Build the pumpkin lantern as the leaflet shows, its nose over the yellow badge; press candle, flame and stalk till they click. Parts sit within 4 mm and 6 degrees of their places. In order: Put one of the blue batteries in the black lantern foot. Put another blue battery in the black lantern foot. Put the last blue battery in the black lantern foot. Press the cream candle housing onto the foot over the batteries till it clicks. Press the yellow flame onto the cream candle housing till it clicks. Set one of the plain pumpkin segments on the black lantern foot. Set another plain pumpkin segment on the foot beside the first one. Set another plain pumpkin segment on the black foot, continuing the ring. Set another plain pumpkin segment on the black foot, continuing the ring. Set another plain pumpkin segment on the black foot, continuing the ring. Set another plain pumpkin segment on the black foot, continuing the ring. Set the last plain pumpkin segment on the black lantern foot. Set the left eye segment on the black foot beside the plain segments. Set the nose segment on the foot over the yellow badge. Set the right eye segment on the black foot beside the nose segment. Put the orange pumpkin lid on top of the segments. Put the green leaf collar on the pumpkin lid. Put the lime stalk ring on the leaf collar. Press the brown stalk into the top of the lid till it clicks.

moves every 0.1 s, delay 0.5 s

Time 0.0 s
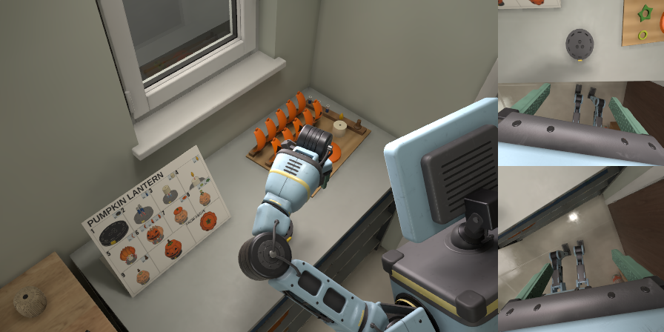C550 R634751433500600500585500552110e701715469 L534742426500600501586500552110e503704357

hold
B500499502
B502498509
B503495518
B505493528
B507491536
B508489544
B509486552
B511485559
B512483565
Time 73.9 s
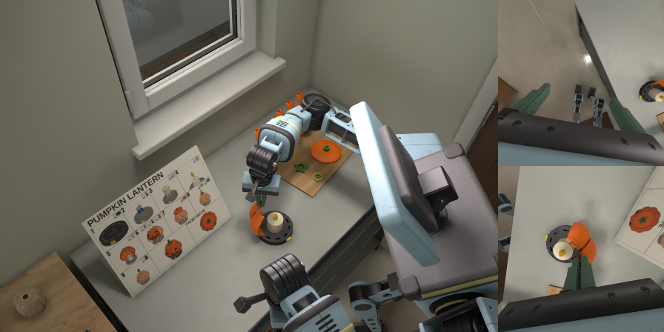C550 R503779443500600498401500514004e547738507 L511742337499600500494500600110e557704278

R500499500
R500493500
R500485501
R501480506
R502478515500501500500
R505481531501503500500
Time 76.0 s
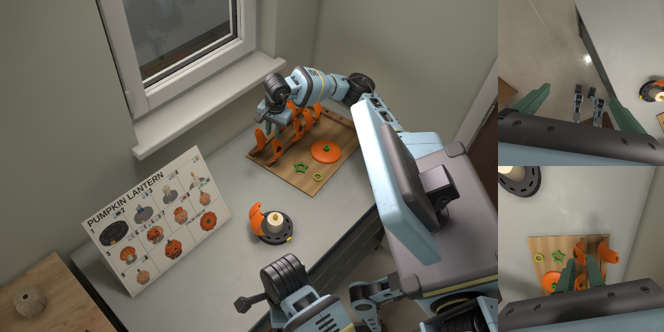C550 R514768512496600500412497547022e587736532 L511742337499600500494500600110e557704278

R505516531
R502520518
R500518507
R500513502
R500506500
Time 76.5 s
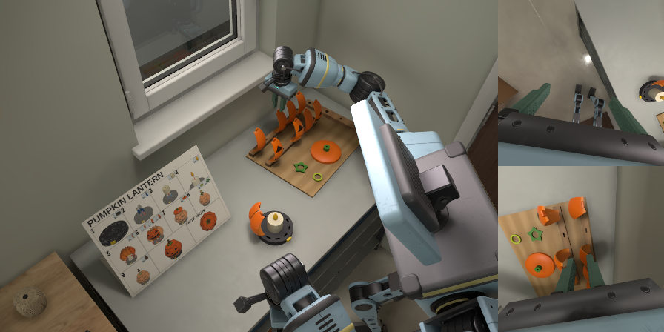C550 R520767545495600501421496561022e595736534 L511741337499600500494500600110e557704278

hold
hold
R499505499
R498510499
R498512500
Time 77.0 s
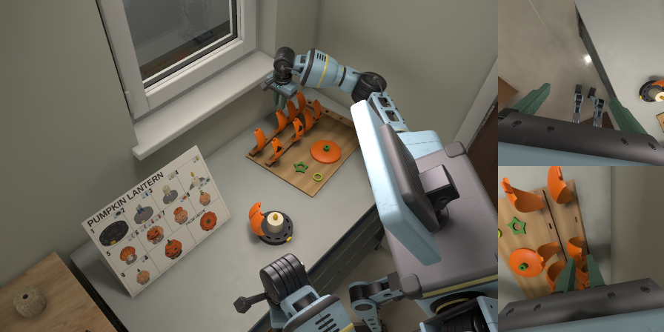C550 R521775555495600501422495562022e596737534 L511742337499600500494500600110e557704278

R499509500500501500478
R500505500
hold
hold
R500499500
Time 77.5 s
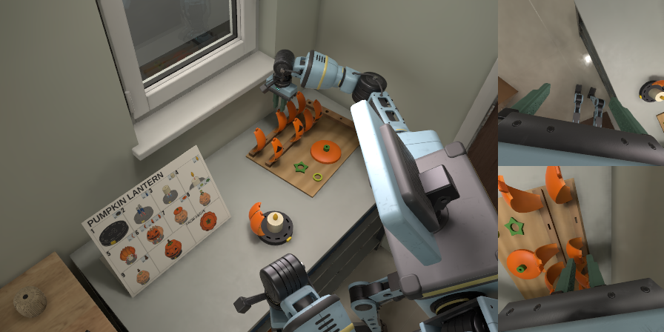C550 R521778554495600502422495562022e597737534 L511742337499600500494500600110e557704278

R500493500
R500486499500499500500
R500481497500496500500
R500478493500493500500
R500475479500484499500
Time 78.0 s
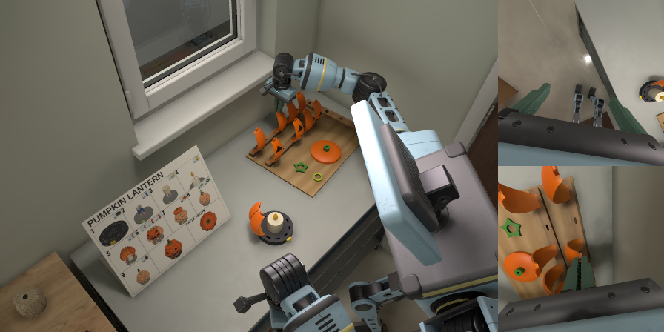C550 R520780554495600502422495563004e597737534 L511742337499600500494500600110e557704278

R501476464500475499500
R505483452501466499500
R512491446501460499500
R520499446500457498500
R525505449500455498500
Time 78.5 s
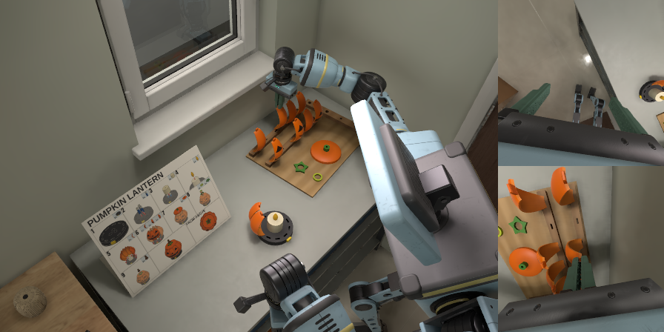C550 R520773553495600501419495558004e596736534 L511742337499600500494500600110e557704278

R522508450500454498500
R514508449500453498500
R500506449500452498500
R488503449500452498500
R478500451499452498500
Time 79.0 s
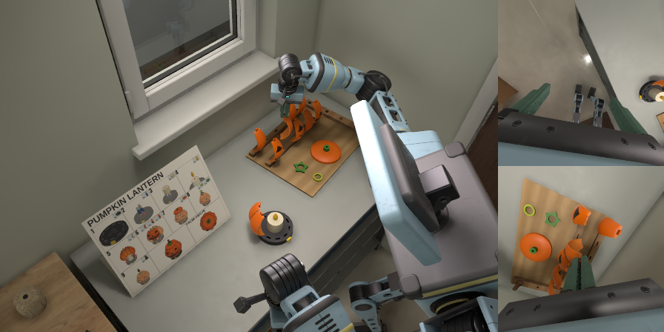C550 R526765528496600502400496498004e601735534 L511742337499600500494500600110e557704278

R473498452499452499500e450503490
R470498454500453499500e449500486
R468497454500454500500e447499480
R466498454500456500500e449501477
R466500454500457500500
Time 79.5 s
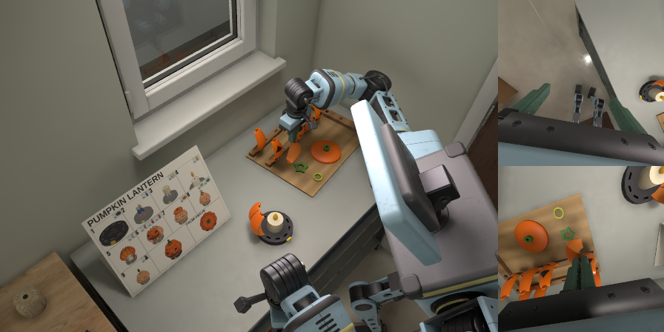C550 R530768501497600501439499421004e597736534 L511741337499600500494500600110e557704278

R469503455500462500500
R474506458499468500500e464497473
R483510466499475500500e476494480
R492513474500482500500
R499514485500491500500
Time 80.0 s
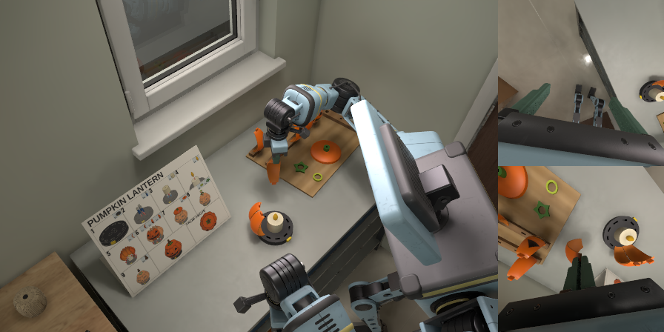C550 R514767476499600499521500402004e569737525 L511742337499600500494500600110e557704278

R503511492499497500500
hold
R501501500
hold
hold
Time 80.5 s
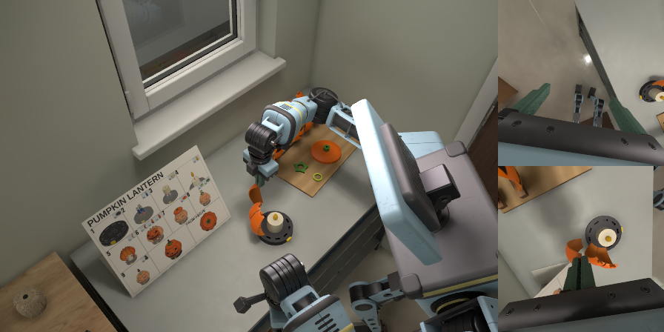C550 R502771456500600499570499428004e552736512 L511742337499600500494500600110e557703278

R504502496
R508505493
R509507492
R507509493
R504510496
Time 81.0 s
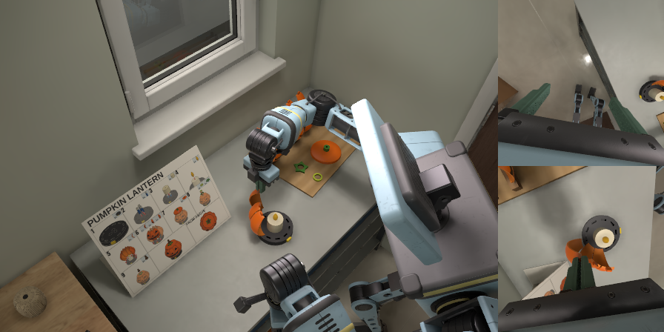C550 R503774453500600498572499430004e552738512 L511742337499600500494500600110e557703278

R502509499
R500505500500500501500
hold
hold
R500505500
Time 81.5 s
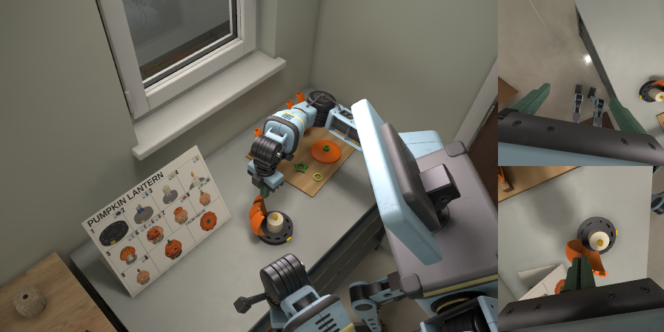C550 R507778450500600498571499430004e552739512 L511742337499600500494500600110e557703278

R500509500500500500518
R500507500
hold
hold
R500498500
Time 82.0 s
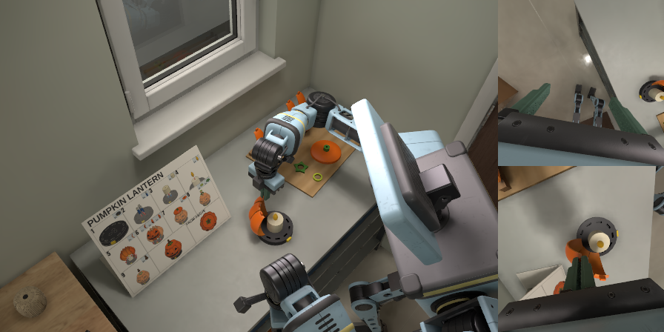C550 R507779450499600499571500430004e552740512 L511741337499600500494500600110e557703278

R500492500
R500485501
R502480506
R505479514
R511481530500499500500
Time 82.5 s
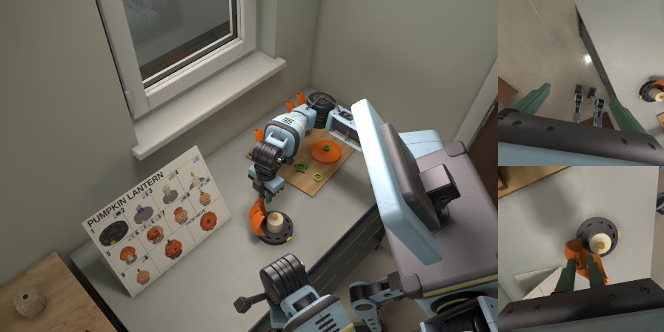C550 R507782450499600499571499430022e552741512 L511742337499600500494500600110e557703278

R517484546
R521489556500498500500
R522494560501498501500
R523497561501498501500
R523498562501498500500
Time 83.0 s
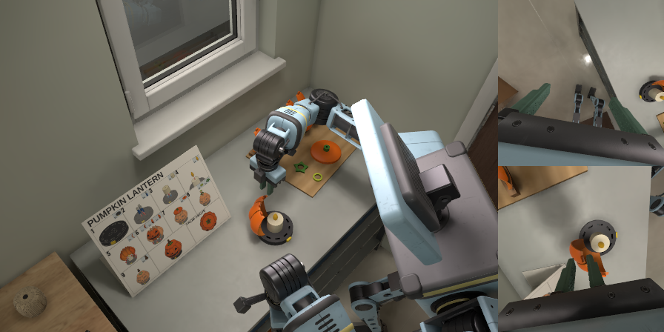C550 R508773455499600499572500430022e553738514 L511742337499600500494500600110e557703278

R523498561501498500500
R523498561501498500500
R524496561501498501500e547498509
R525495561501498501500e543500506
R525494560501498500500e538501502
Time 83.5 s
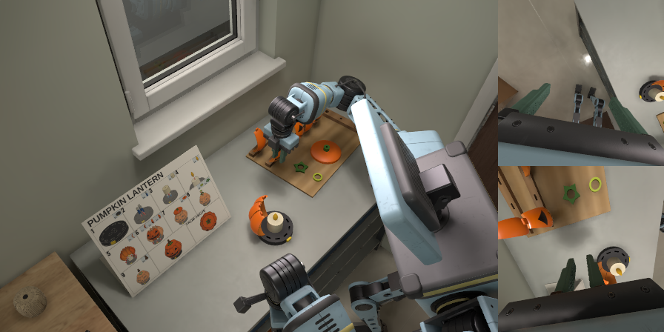C550 R520769486497600499574501433022e578737529 L511742337499600500494500600110e557703278

R525495559501498500500e533502501
R526498559501498500500
R525500558
R522505551501499500500
R518510542
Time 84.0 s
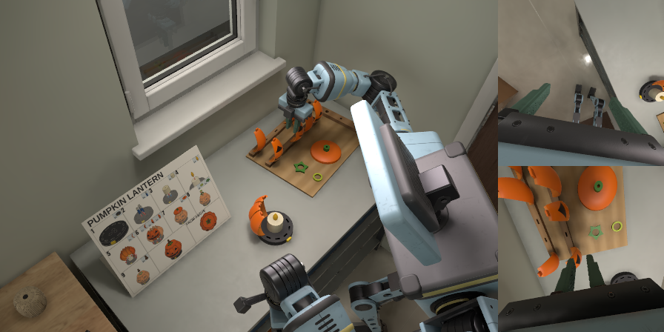C550 R532767519496600500576503436022e604736535 L511741337499600500494500600110e557704278

R511517528
R506521515
R503518506
R501512502
R499507500
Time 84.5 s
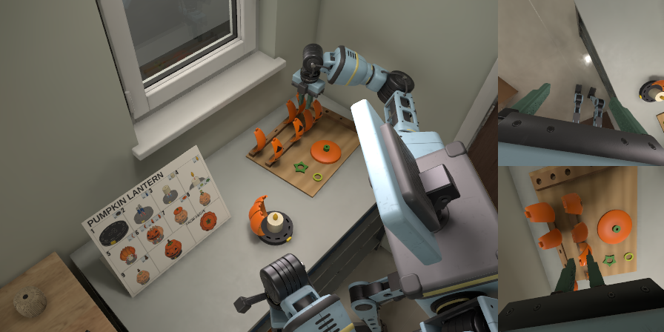C550 R545767549495600501578505438022e619736534 L511742337499600500494500600110e557704278

hold
hold
hold
R500505499e500503500
R500510500e501505500
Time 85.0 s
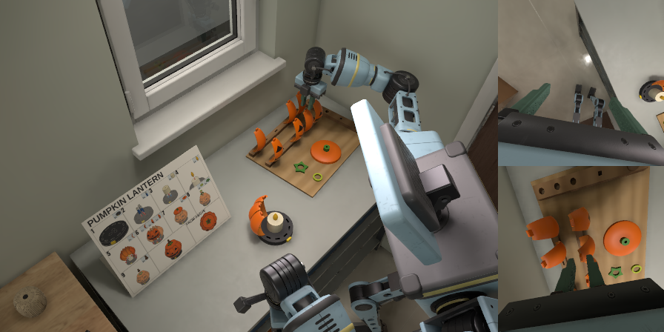C550 R547776555495600501578505438022e623735533 L511742337499600500494500600110e557704278

R500511501
R500509500500500501478
hold
R500501500500500500500
R500500500
hold
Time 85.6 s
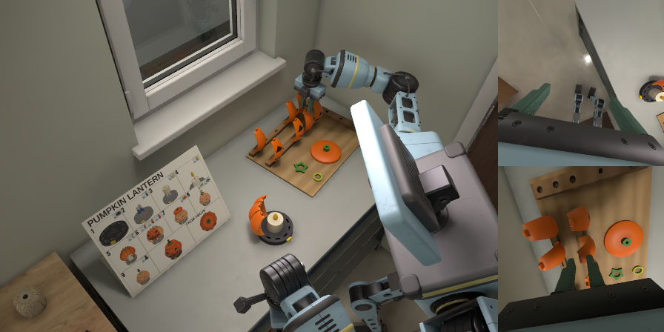C550 R547778555495600502578505438022e623737533 L511742337499600500494500600110e557704278

hold
R500499500
R500494500
R501488500
R502483499500498500500
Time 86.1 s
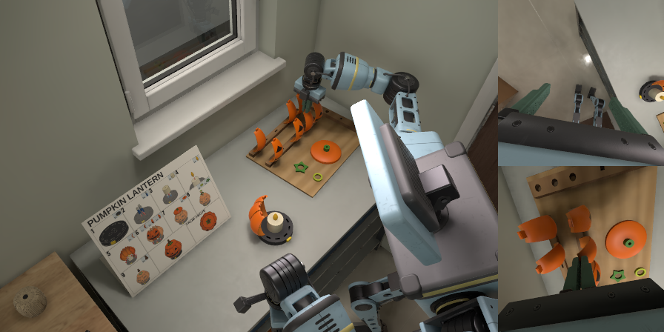C550 R547781555494600502578505438004e624737533 L511742337499600500494500600110e557704278

R504480496500495500500
R510479486500490499500
R516482474501484499500
R515488461501476499500e521494495
R511494451500471499500e516487495
R499500446500467498500
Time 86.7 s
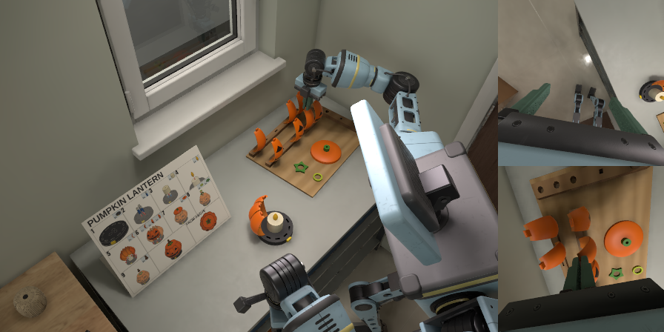C550 R548776555494600502579505439004e624736533 L511742337499600500494500600110e557704278

R487504446500464498500
R478507448500461498500
R473506450500460498500
R470505452500460499500
R469504454500460499500
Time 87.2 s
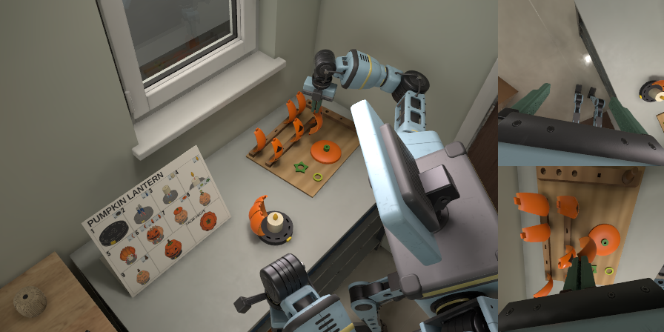C550 R554768538495600502595506470004e631733531 L511741337499600500494500600110e557704278

R468502454500460499500
R467500454500460499500
R468499454499461499500
R468497453499461499500e442506488
R468496452500463499500e443502484
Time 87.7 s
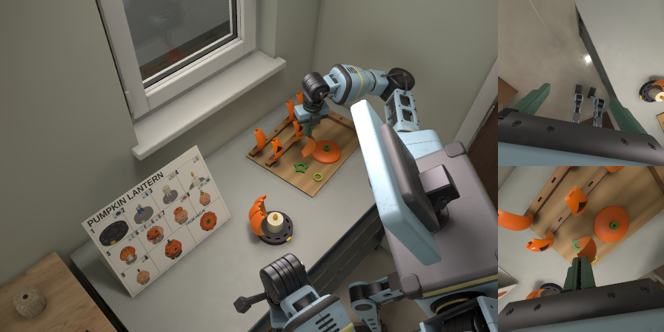C550 R543771511497600501591502540004e616733534 L511742337499600500494500600110e557704278

R469496452500466500500
R474498455500471500500
R479501460500476500500
R486506468500482500500
R492510476499488500500
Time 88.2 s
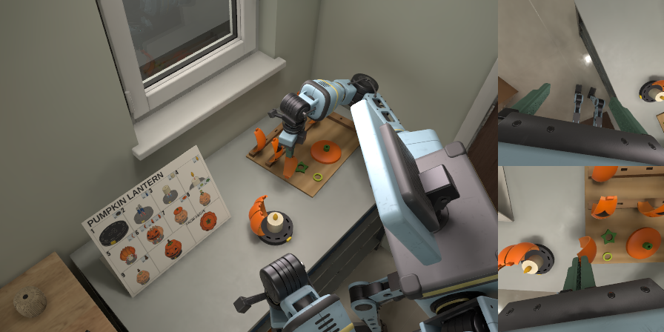C550 R526771486499600499539501592004e586737531 L511741337499600500494500600110e557703278

R497511484499494500500
R500509492500498500500
R500505497
hold
hold
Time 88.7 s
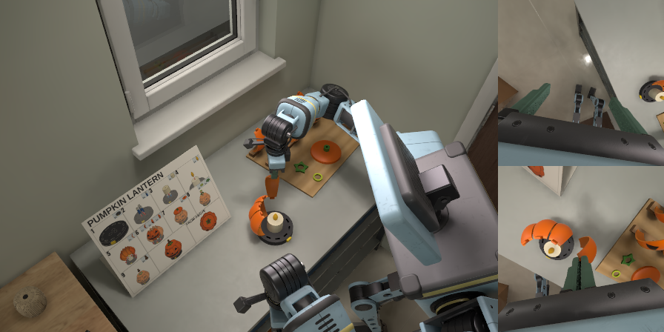C550 R514770463500600499489501599004e561739520 L511742337499600500494500600110e557704278

hold
R502502495
R503504489
R503507488
R502509491
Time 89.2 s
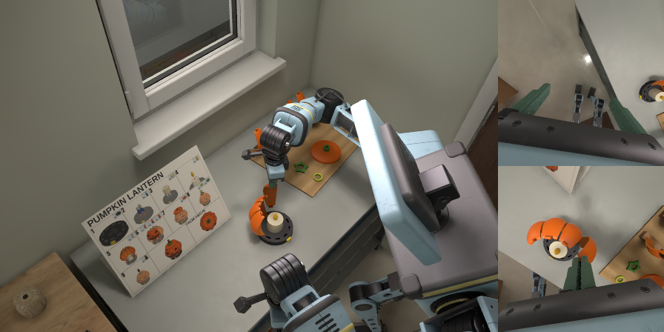C550 R513774459500600499483501599004e559740518 L511742337499600500494500600110e557704278

R501510495
R500509498
hold
R500502500
hold
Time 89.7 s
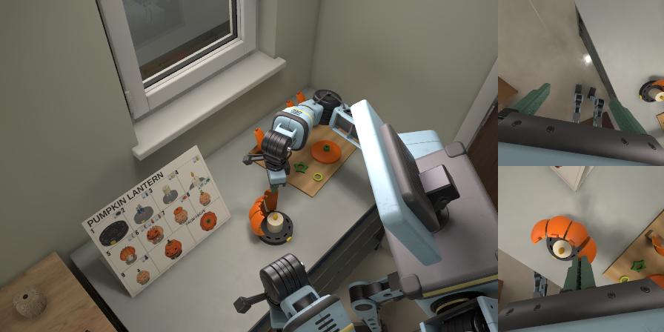C550 R514777455500600499483501599004e557741517 L511742337499600500494500600110e557704278

hold
R500504500
R500508500500500500518
R500507500
hold
hold
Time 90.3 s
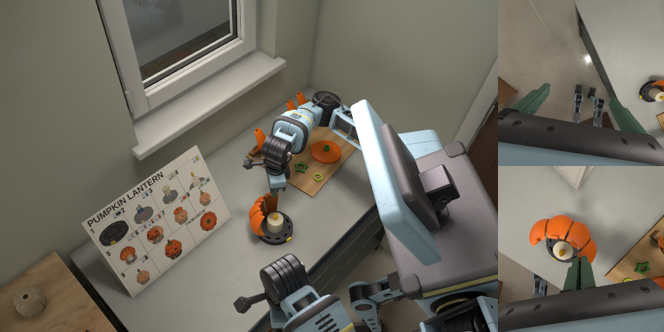C550 R514780454500600499483501599004e557743516 L511742337499600500494500600110e557704278

R500498500
R500493500
R500486501e500491501
R501481505500503500500
R502479512500508500500
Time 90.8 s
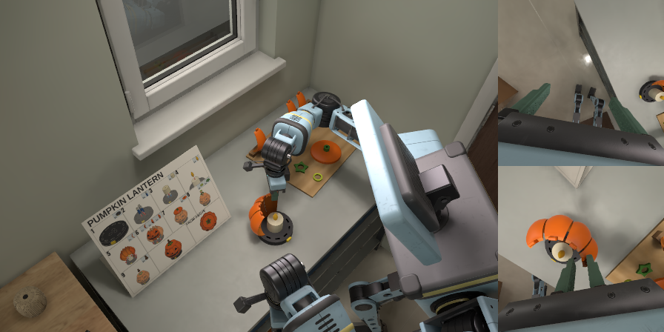C550 R514782454500600499483501599022e557744516 L511742337499600500494500600110e557704278

R505480527500515500500
R508483543500522500500
R510488554500528501500
R511492559500532501500
R511496560500535500500
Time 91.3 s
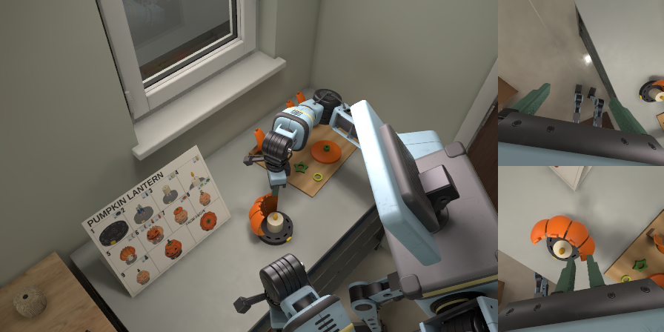C550 R514776455500600499487501599022e557741517 L511742337499600500494500600110e557704278

R511498559500537500500
R511499558501538501500
R511498557501539501500
R510498557500539501500
R510498558500539501500
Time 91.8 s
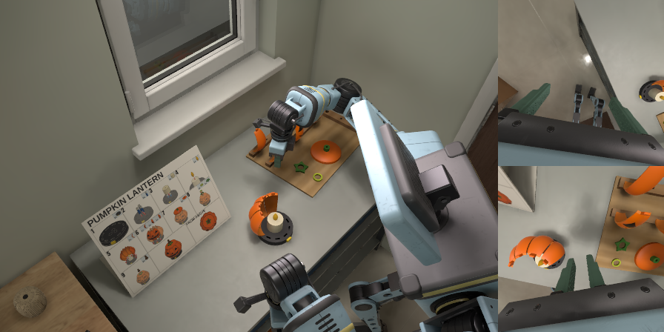C550 R519768481498600499534502594022e574738527 L511741337499600500494500600110e557704278

R509497558500539501500
R508496558500539501500
R508495558500538501500
R508496559500537501500
R508499559500534501500
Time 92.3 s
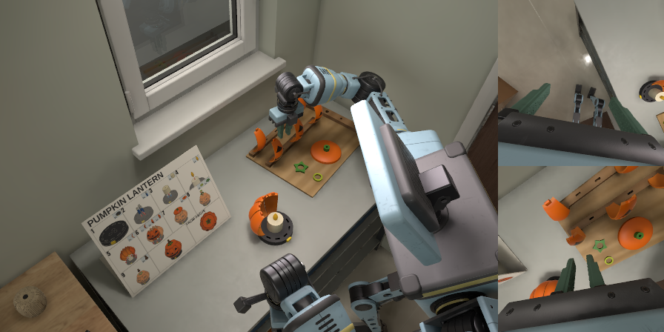C550 R524768512497600500588503547022e595736534 L511742337499600500494500600110e557704278

R508502558500531501500
R507507551500526501500
R505511542501521501500
R503516529501515501500
R501520516501509501500
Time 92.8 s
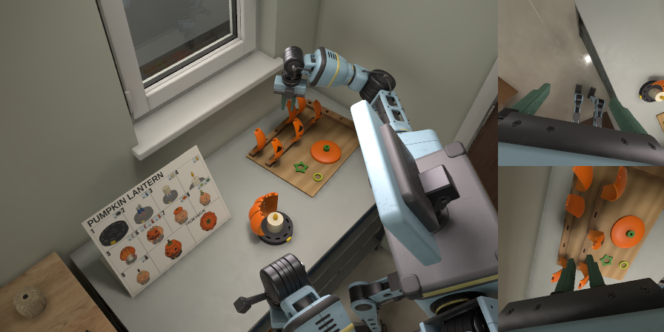C550 R528766541496600500598504483022e603735534 L511742337499600500494500600110e557704278

R500518506501504500500
R500512501500501500500
R500506499
Re501503501
hold
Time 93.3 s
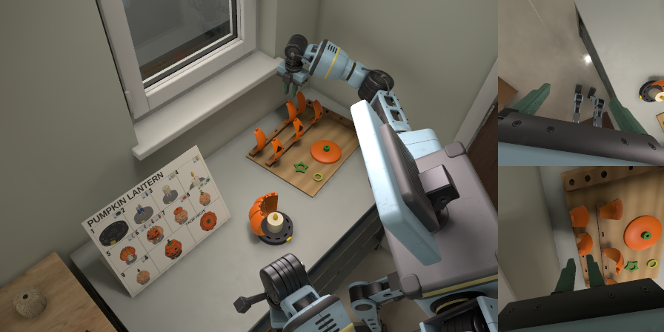C550 R531771567494600501580505440022e602735534 L511742337499600500494500600110e557704278

R499500500
R499501500
R500505500
R500510500
R500511501
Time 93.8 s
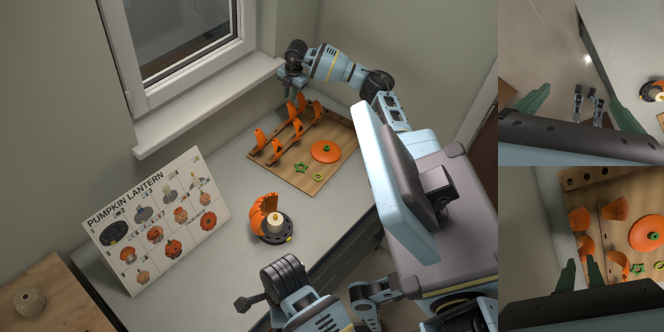C550 R531776568494600501578505438022e603735534 L511742337499600500494500600110e557704278

R500509501500500500478
R500505500
hold
hold
R500499500
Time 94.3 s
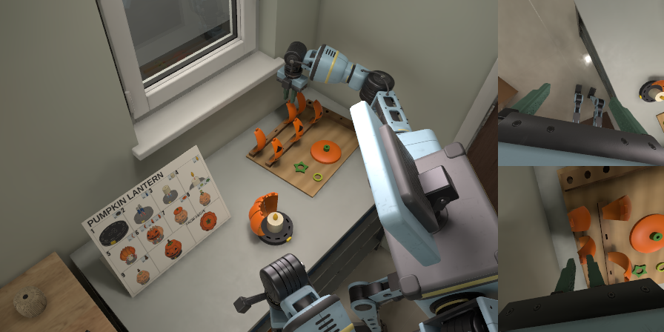C550 R531779568494600501578505438022e603736534 L511741337499600500494500600110e557704278

R500494500
R501487499
R503480497500499500500
R507475494500496500500
R519473485500491500500e520498501
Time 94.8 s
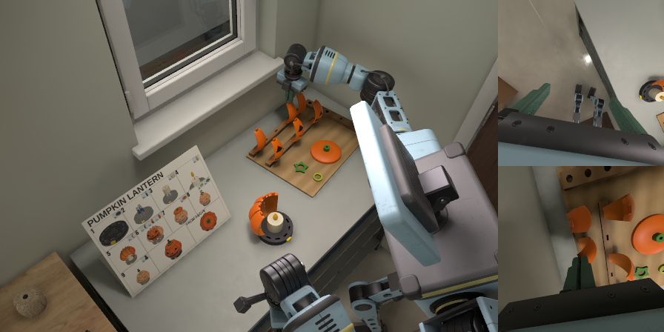C550 R531780568494600501578505438004e603736535 L511742337499600500494500600110e557704278

R531475474500486499500e535498500
R540480463500481499500e545498498
R542487455500477499500e551492494
R538495448500475498500e548488491
R529501443500474498500e537491491
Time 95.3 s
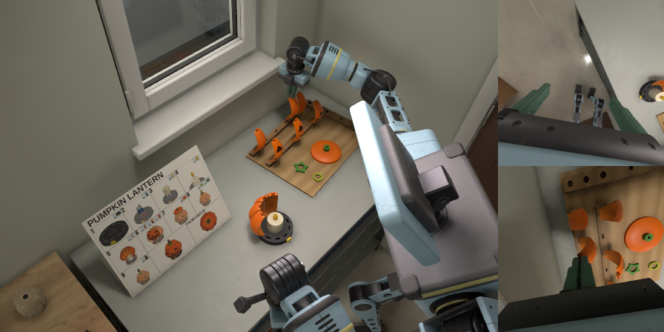C550 R534771566494600501581506442004e604735535 L511742337499600500494500600110e557704278

R515508440499472498500e519500495
R501514439499471498500e502504500
R488515439499470498500
R479514439499470499500
R473511440499470499500
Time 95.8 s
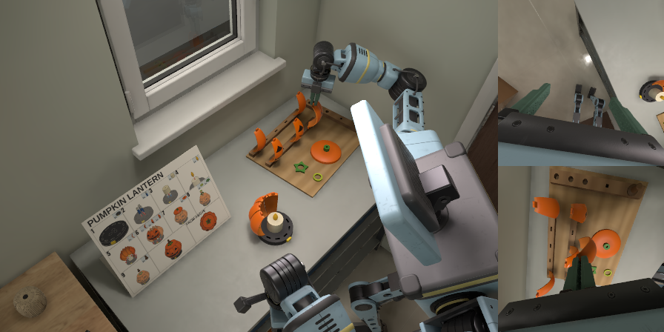C550 R554764543495600502597505477004e628732532 L511742337499600500494500600110e557704278

R471506441499470499500
R470501442499471499500
R470497442500472499500
R469496441500474500500
R470496443499476500500
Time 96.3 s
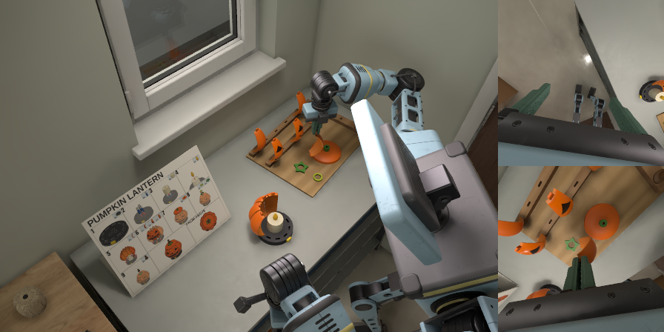C550 R551770511497600501595502531004e626732533 L511742337499600500494500600110e557704278

R473498447499479499500e436506480
R476501453500483500500
R481506462500487500500
R486511473499491500500
R491512483499495500500
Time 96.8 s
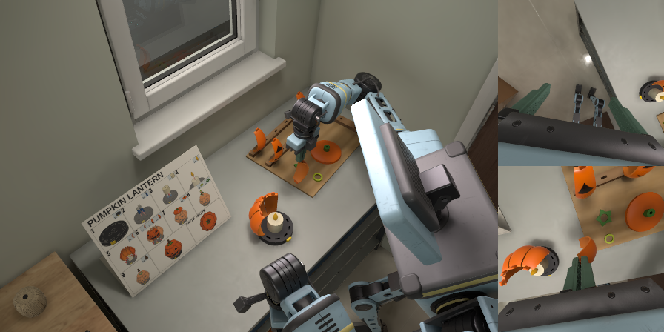C550 R535770479499600500567501575004e591736533 L511742337499600500494500600110e557703278

R495509492
R498505497
R500502499
hold
hold
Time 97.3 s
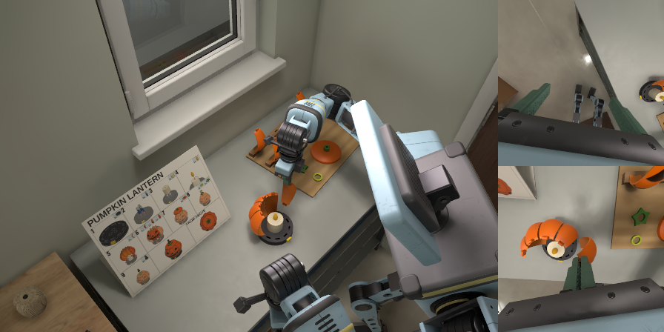C550 R524772459500600499545501589004e565740522 L511741337499600500494500600110e557704278

R497502495
R495504490
R495507489
R496509492
R497510496
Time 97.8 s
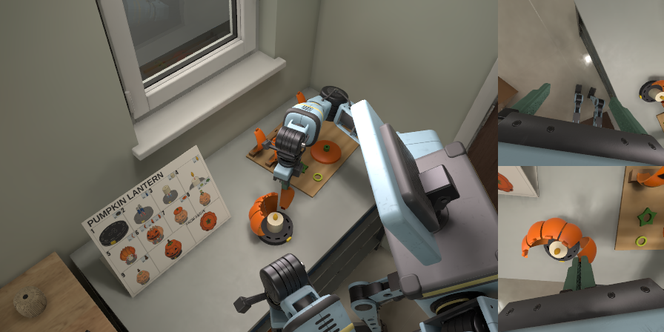C550 R524774457500600499545501590004e563741521 L511742337499600500494500600110e557704278

R499508499
R500505500
hold
hold
hold
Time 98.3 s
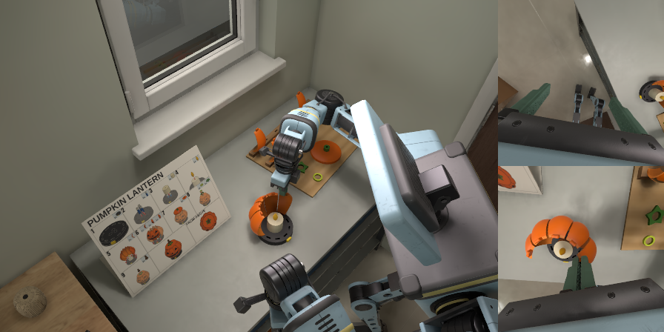C550 R522778453500600499545501590004e559742518 L511742337499600500494500600110e557704278

R500504500
R500508500500499500518
R500507500
hold
hold
R500499500
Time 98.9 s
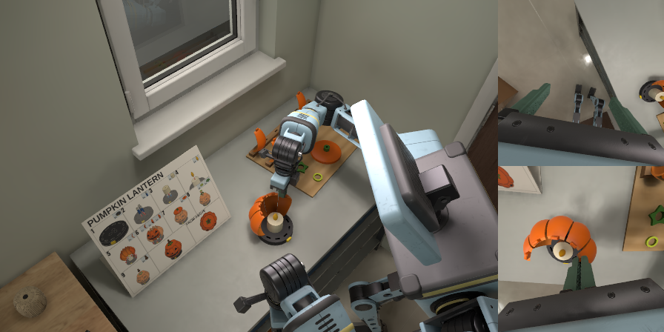C550 R521780453500600499545501589004e559743518 L511742337499600500494500600110e557704278

R500493500
R500485501500501500500
R501480506500503500500
R503478515500506500500
R506480533500511501500
R508484550500516501500
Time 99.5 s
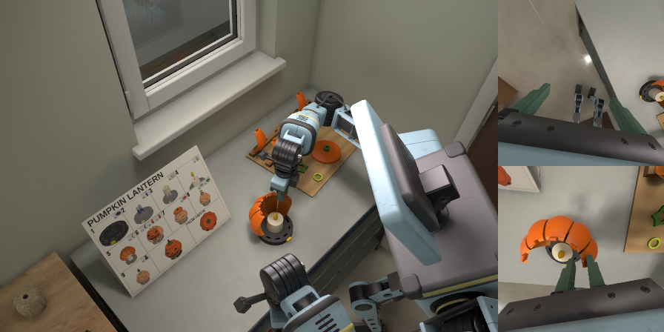C550 R521782453500600499544501590022e560744518 L511742337499600500494500600110e557704278

R510489561501521500500
R511493564501524500500
R512495565500525500500
R512496565500526501500
R513497565501528501500
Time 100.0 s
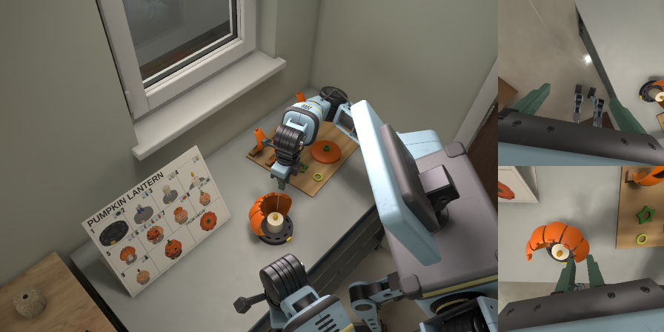C550 R523772460499600499552501585022e564741522 L511742337499600500494500600110e557704278

R513497565501529501500
R513496565500530501500e535495504
R512496564500529501500e527498501
R511496564500529501500e521498500
R511496564500529501500e514499500
